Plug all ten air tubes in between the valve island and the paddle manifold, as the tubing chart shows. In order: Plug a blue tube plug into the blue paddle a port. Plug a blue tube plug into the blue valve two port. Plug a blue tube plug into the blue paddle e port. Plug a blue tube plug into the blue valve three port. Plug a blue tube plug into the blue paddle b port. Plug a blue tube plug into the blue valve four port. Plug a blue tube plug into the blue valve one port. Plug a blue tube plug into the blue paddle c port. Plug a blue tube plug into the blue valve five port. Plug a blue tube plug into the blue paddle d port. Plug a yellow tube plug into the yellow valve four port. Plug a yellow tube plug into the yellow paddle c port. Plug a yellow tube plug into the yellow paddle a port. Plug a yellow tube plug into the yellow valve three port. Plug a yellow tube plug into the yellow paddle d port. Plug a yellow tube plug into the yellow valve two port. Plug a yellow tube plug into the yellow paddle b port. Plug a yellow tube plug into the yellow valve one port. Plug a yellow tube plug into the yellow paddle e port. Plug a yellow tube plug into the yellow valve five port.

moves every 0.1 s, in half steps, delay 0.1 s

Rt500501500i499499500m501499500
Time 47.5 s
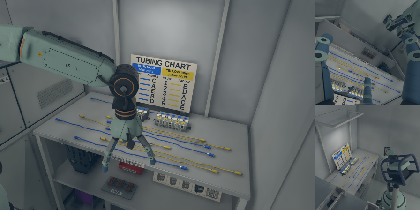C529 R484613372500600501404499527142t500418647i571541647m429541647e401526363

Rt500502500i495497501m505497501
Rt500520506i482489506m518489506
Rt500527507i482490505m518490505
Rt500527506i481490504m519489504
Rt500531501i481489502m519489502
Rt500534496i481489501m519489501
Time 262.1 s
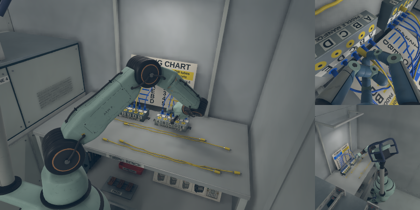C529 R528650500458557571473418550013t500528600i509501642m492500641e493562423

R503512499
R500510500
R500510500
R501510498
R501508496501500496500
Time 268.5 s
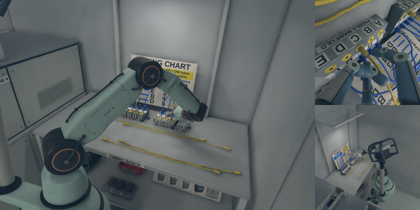C529 R530655498462558572468419548029t500528600i518509645m482509645e494563423

hold
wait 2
R501494498
R501486496
R508482488
R513482479
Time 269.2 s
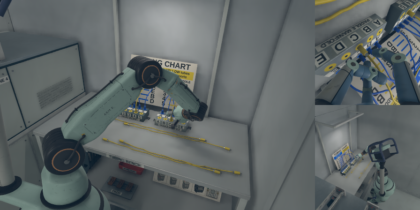C529 R530654497462558572468419548029t500528602i517510647m483509647e494562422

R518484468
R526484458
R530484451
R532482445498498499500
R528478431491498495500
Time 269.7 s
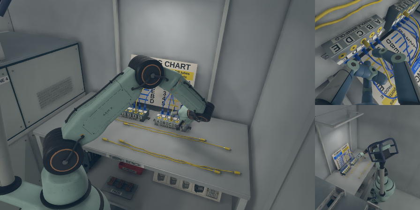C529 R536649488462558572468419548029t500528602i517510647m483509647e496560417

R522476423478498489500
R523480432459498471500
R533486447443498453500
R537492463443502441500
R540496473448502432500
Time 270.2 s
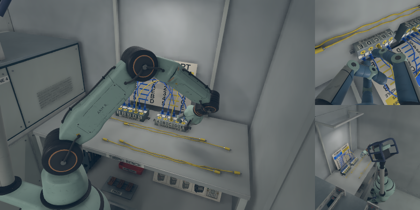C529 R545645468481586548449450570028t500528602i517510647m483509647e485547412

R544496478454498425500
R548496481460492427500
R553500485463484438500
R555504490460478452500
R561512494450480466500
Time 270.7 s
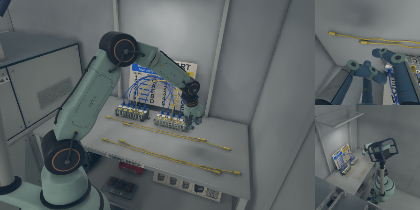C529 R558645461533593516433511574028t500528602i517510647m483509647e474541414

R566518497437486474500
R568530504430490470500
R565542512432490464500
R558550516448488465500
R546552514469486472500
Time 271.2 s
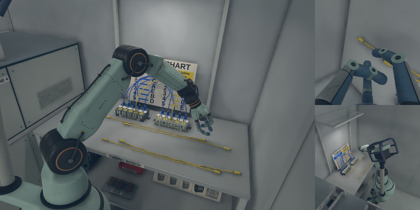C529 R577651459558577473435564541028t500528602i517510647m483509647e483557430

R531546508484490483500
R518538501
R508522500
hold
hold
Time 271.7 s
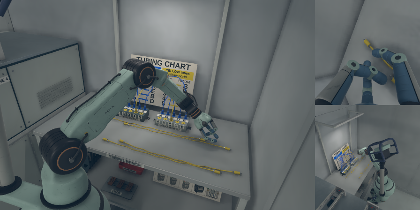C529 R585661460569564467442577527028t500528602i517510647m483509647e488570436

hold
R512504495
R523508488
R528514484501502503500
R531516480
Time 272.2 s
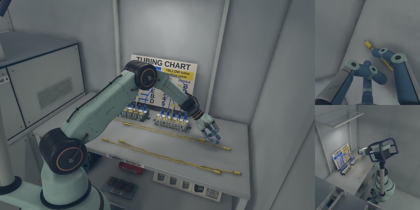C529 R589663458569564467442576528028t500528602i517510647m483509647e491572435

R530518484
R525522487
R515524492
R509522497
R505520497
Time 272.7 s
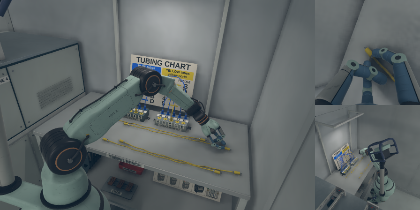C529 R595668455568565467442576528028t500528602i517510647m483509647e494576434

R503516499
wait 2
Rm501502500
Ri500502500
Ri492497500m509498500
Ri485493493m515493493
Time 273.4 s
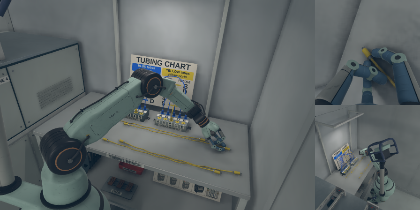C529 R595671455569565467442576528028t500528602i517509646m484509647e495579435

R500502500m513493493
Rm509495494
Ri494499497m506499497
Ri494501498m506501498
Rt500500499
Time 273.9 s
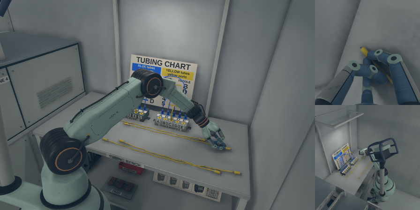C529 R595671455569565467442576528015t500528602i509503643m492503643e495579435

Rt500500498
Ri494499497
Rm506499497
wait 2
Rt500500501i485492489m515492489
Rt500500502
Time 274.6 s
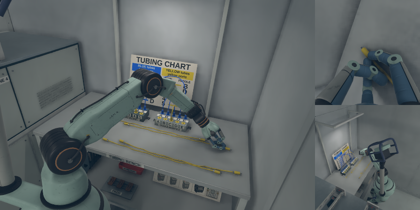C529 R595671455569565467442576528015t500528600i509504644m492504644e495579435

Rm515493490
Ri485498492m515498492
Rt500500498i485500492
hold
hold
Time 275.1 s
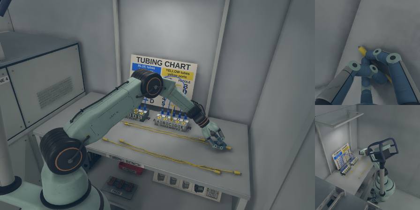C529 R595671455569565467442576528014t500528602i509499642m492500642e495579435

hold
hold
R492480493
R483460482502502501500
R461452463504508508500
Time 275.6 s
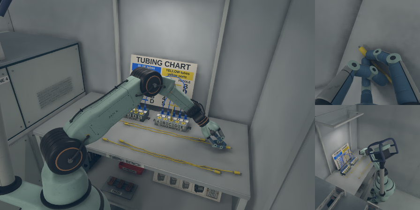C529 R594668454569565467442576528014t500528600i509500642m492500643e495577434

R436454444507516517500
R413460437515520528500
R396470438523522532500
R384476449536522532500
R375476465545520531500
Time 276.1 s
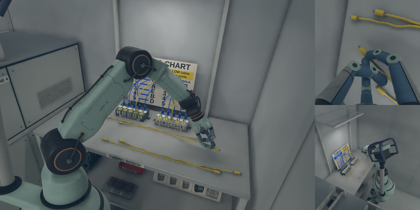C529 R568658438546584472433554551014t500528600i509500642m492500643e481550421

R371476485551520526500
R370476506552520522500
R377476527547520523500
R381476545544520526500
R393478563541520538500
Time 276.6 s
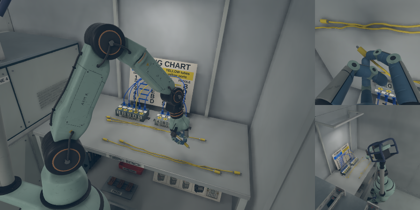C529 R536652440527596503438515577013t500528600i508500642m492500642e464534409

R404480579540518548500
R421482599542512559500
R436486612545508564500
R458490621550504562500
R474494626554500556500
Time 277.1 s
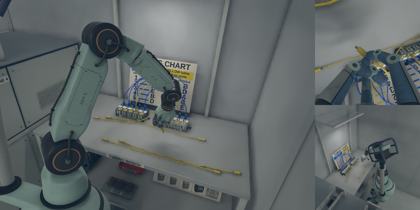C529 R512647466483591538456458579013t500528600i508500642m492500642e463533409

R488502626551500545500
R499508619547500531500
R506514602536500519500
R511518585526500510500
R512518562517502505500
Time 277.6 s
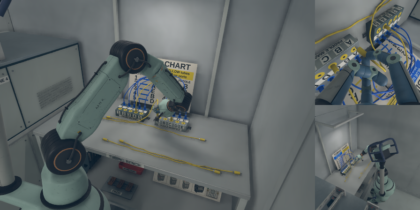C529 R510648500458560568475420555013t500528600i508500642m492500642e482552423

R511516545508502500500
R507510525
hold
hold
hold
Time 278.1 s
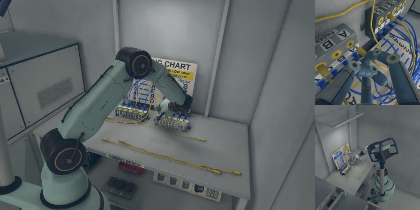C529 R511650506458557570475418552013t500528600i508500642m492500642e484556426

hold
hold
hold
hold
hold
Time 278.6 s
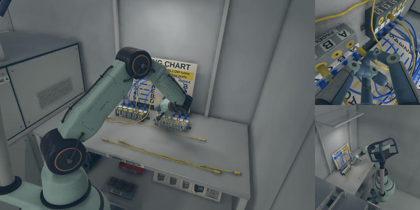C529 R511650506458557570475418552013t500528600i508500642m492500642e484556426

hold
R504506499
R508510496
R505512497
R503510499
R500510500
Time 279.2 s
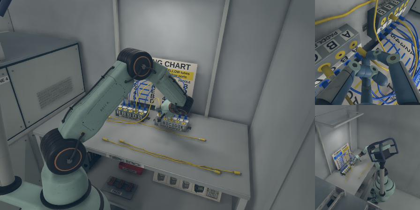C529 R512652505458557570475418552013t500528600i508500642m492500642e485557426

R500510500
R499506496503500497500
R500504492504500493500
R501502490504500493500
R500500492504500493500
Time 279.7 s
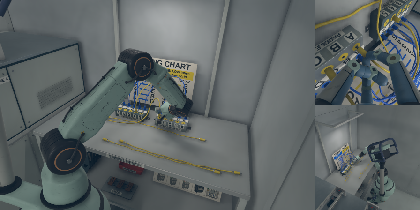C529 R513654504460557572473418550013t500528600i508501642m492501643e486557426

hold
R501500498
hold
hold
hold
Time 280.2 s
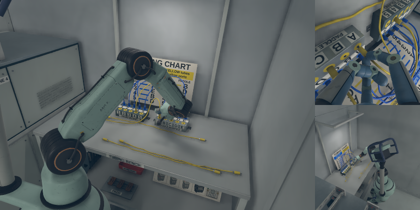C529 R513654503461557573470418549013t500528600i508501642m492501643e485556426

hold
R500502500
R500504500
R501510498
R503514499
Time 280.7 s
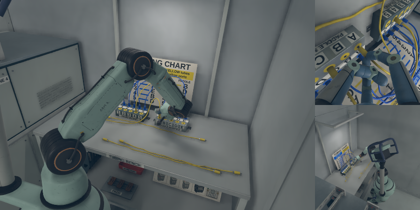C529 R513654503461557573470418548013t500528600i508502642m492501643e485557426

R503518499
R501522498
R500522500t500500499i486494491m514494491
R500518500i486493491
Rm514492490
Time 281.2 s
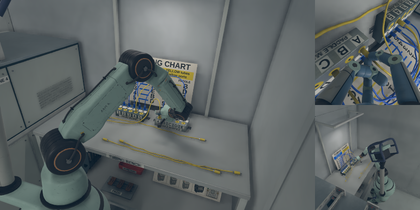C529 R513657503461556573470417548016t500528599i508506643m492506644e487558426

R499510502t500500501i486491490
R497498503t500500502
R496488505
R499488504
hold
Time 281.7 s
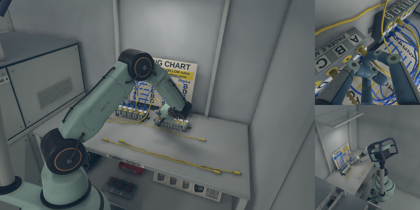C529 R513656504461557573471418549013t500528601i508501642m492500642e486558426

hold
R501496498
hold
Rt500500499i505504501m495504501
Ri507505499m493505499
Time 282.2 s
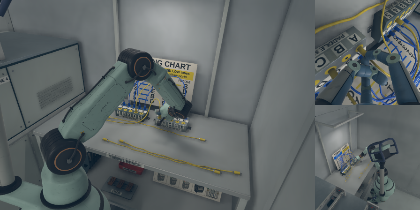C529 R513655504461557573470418549014t500528601i508499642m492499642e486557426

hold
Rt500500501i509506501m491506501
Ri506506504m494506504
Rt500500502i502505504m497505504
Ri499503503m500503503
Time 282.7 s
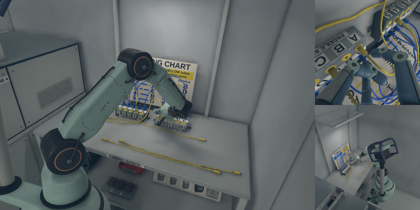C529 R513655503461557573470418549028t500528601i518507643m482507644e486557426

Ri499501502m501502502
Rt500500498
Ri500500501m501501501
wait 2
R501494498
R504486495t500500501
R508482488
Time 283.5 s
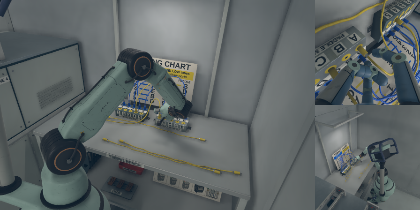C529 R513655503461557573470418549029t500528600i517509646m483510647e486557426

R513482479t500500502
R518484468
R526482458
R530482451
R526484443499500502500
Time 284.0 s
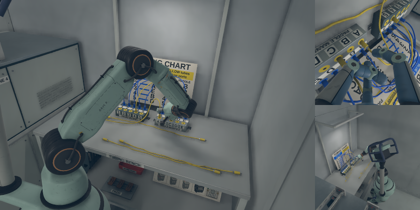C529 R518649495462557573471418549029t500528602i517509646m483510647e487553420

R505484428493506508500
R479482418487516521500
R443488426475528540500
R417498443463538558500
R406506465457540566500
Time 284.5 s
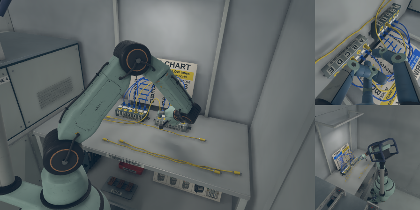C529 R515645477461558572491420559028t500528602i517509646m483510647e483546412

R402510484454540567500
R404512500450538566500
R407512509448536566500
R411512516445534563500
R411512523442534559500
